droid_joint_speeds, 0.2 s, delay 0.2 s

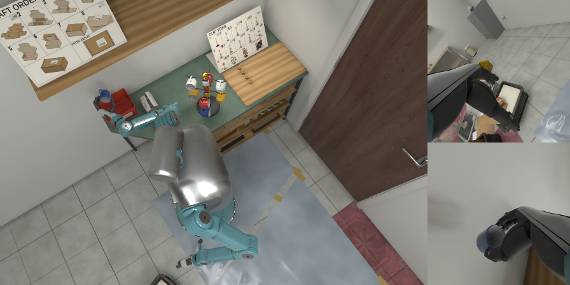R joints -12 36 10 127 -56 -78 -3, 337 -583 1131, -19 -98 -3, 94 -19 30, 51, tips 16 14 124, 25 80 125, 6 79 125. L joints -46 33 1 108 6 -21 27, 189 360 734, 0 0 -100, -100 0 0, 96, tips 15 12 123, 21 -106 124, 4 -106 125. Torso joints 390. Base. Camera -9 413 2586, -9 -35 -93, -94 33 -3

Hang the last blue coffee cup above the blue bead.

[-0.24, -0.23, 0.37, -0.17, -0.17, -0.22, 0.38, 0.62, 0.000, 0.000, 0.000, 0.000, 0.000, 0.000, 0.000, 0.000, 0.000, 0.00, 0.00, 0.00, 0.00, 0.00, 0.00, 0.00, 0.00, 0.000, 0.000, 0.000, 0.000, 0.000, 0.000, 0.000, 0.000, 0.000, 0.001, 0.000, 0.000, 0.00]
